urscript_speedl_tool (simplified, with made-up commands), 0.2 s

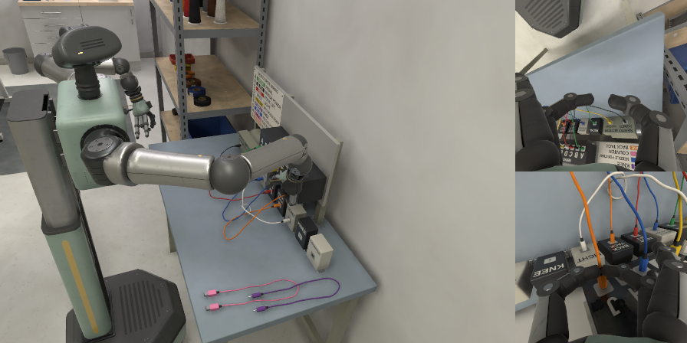R 169 837 1015, -6 91 41, -32 -41 86, 0, tips 0 -10 130, 23 78 145, 0 8 132, -23 79 144. L -445 865 1487, 36 92 -14, 15 9 98, 18, tips 0 19 129, 23 -101 131, 0 -17 130, -23 -96 135. Base. Camera 1020, 4 59 81, 100 -8 0

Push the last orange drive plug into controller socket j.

right: speedl(in_tool([-0.020, -0.002, 0.000, 0.00, 0.00, 0.00]), a=5)
right: rq_move(255)
right: set_thumb([0.000, 0.000, 0.000])
right: set_index([0.000, 0.000, 0.000])
right: set_middle([0.000, 0.000, 0.000])
right: set_ring([0.000, -0.009, 0.008])
left: speedl(in_tool([0.000, 0.000, 0.000, 0.00, 0.00, 0.00]), a=5)
left: rq_move(218)
left: set_thumb([0.000, 0.000, 0.000])
left: set_index([0.000, 0.000, 0.000])
left: set_middle([0.000, 0.000, 0.000])
left: set_ring([0.000, 0.000, 0.000])
set_base([-0.002, 0.000, 0.00])
